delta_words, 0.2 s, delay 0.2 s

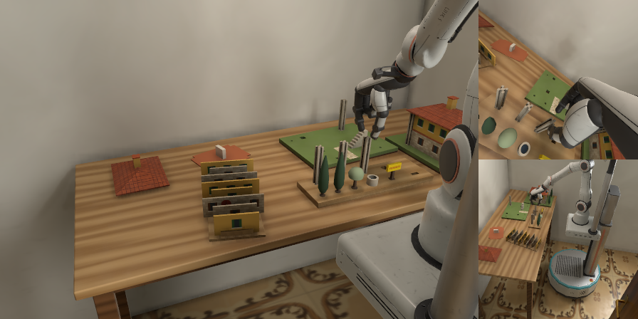R 362 458 1058, 0 100 0, -35 0 94, 21, tips 21 37 176, 22 96 178, 9 62 106, -14 57 94, -30 56 84. Base. Camera 621, -1 46 89, 100 3 0

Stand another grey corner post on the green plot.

R down 21 away 2 cw 1t500501500i500500500m500500499r500500500l500500500
